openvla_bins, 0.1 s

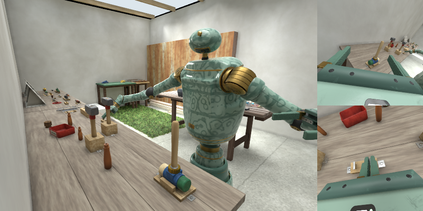R -458 94 1352, -62 69 -37, -64 -18 75, 5. L 359 52 440, -100 6 6, 4 -30 95, 110. Base. Camera 452, 0 -97 -23

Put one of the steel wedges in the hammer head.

129 119 126 128 128 128 1 128 128 128 128 128 128 255 128 128 128
